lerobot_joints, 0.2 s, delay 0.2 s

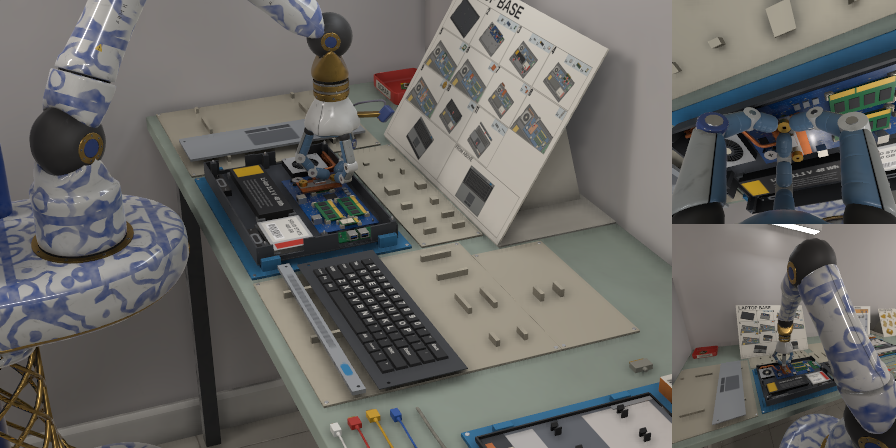R joints -33 29 -38 109 22 50 124, 491 19 20, -1 -1 -100, -76 -65 1, 15, tips 0 -16 132, 14 7 132, -13 8 132. Torso joints 448. Base. Camera -70 -1615 832, 29 84 -46, 94 -34 -3
{"j1.pos": -33.3, "j2.pos": 29.1, "j3.pos": -38.2, "j4.pos": 108.8, "j5.pos": 22.1, "j6.pos": 50.1, "j7.pos": 123.7, "grip.pos": 11, "thumb_x.pos": 0.0, "thumb_y.pos": -16.3, "thumb_z.pos": 131.5, "index_x.pos": 14.1, "index_y.pos": 7.1, "index_z.pos": 132.5, "middle_x.pos": -12.7, "middle_y.pos": 7.5, "middle_z.pos": 131.8, "t1.pos": 448.3, "forward.pos": 0.0, "left.pos": 0.0, "turn_left.pos": 0.0}

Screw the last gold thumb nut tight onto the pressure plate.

{"j1.pos": -23.0, "j2.pos": 26.1, "j3.pos": -25.2, "j4.pos": 109.0, "j5.pos": 14.5, "j6.pos": 48.3, "j7.pos": 76.5, "grip.pos": 13, "thumb_x.pos": 0.0, "thumb_y.pos": -17.3, "thumb_z.pos": 132.6, "index_x.pos": 15.6, "index_y.pos": 8.3, "index_z.pos": 132.5, "middle_x.pos": -15.2, "middle_y.pos": 8.8, "middle_z.pos": 131.8, "t1.pos": 448.4, "forward.pos": 0.0, "left.pos": -0.1, "turn_left.pos": 0.0}
